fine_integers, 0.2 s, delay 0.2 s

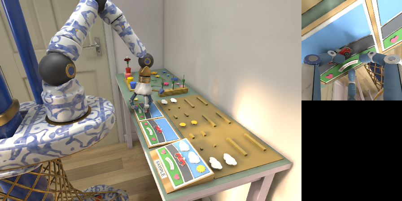R 371 138 12, -17 -15 -97, -83 -50 22, 36, tips 0 -25 131, 23 13 132, -23 13 133. Base. Camera 191 -660 470, 25 86 -44, 96 -29 -3
37090,13786,1176,25479,-14306,-1067,3635,0,-2539,13132,2298,1327,13238,-2302,1332,13256,0,0,0

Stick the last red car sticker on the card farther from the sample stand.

38698,12151,3194,25764,-14103,-841,3826,0,-2795,13285,2313,1326,13231,-2267,1332,13273,0,1,2
